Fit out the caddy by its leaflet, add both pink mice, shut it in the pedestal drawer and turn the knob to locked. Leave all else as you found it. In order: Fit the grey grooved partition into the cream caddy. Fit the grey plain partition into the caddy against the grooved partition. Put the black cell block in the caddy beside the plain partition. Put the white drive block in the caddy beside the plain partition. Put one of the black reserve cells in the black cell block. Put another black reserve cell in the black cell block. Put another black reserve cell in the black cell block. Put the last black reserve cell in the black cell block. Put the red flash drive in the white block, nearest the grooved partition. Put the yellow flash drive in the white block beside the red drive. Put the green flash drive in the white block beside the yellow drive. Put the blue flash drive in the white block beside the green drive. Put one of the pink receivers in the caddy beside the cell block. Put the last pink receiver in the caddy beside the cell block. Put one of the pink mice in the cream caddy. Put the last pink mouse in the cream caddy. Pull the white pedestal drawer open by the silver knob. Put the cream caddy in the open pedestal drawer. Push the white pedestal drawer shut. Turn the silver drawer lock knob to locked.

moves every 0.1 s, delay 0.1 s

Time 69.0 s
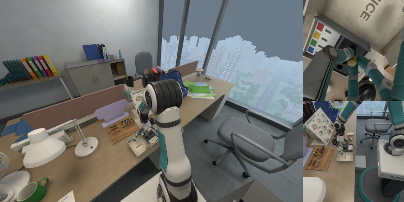C537 R490684378505600495468506594011t500487647i602467638m508510647r491511647l399467638e511547315

R501503499
hold
hold
hold
R500502500
R500505500
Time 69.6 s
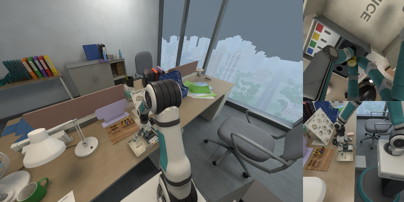C537 R490685378505600495468506594011t500487647i602467638m508510647r491511647l399467638e511547316

R501506500
R501505500
R501505499
R501504499
R501502499
